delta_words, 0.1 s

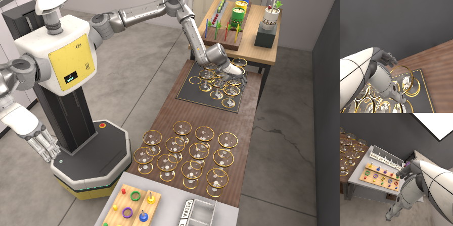R -387 641 490, 0 100 0, 82 0 -57, 104, tips 9 -10 133, 25 112 135, 7 113 135, -11 113 131. L 328 921 1072, 0 100 1, -100 0 4, 93, tips 10 4 134, 26 -106 135, 7 -106 135, -11 -43 68. Base. Camera 1043, 0 72 69, 100 0 0

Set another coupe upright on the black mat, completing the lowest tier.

R right 0 L left 13 up 38 near 10 cw 1 open 8t499503500i500496500m500497500r500500503 B500500500
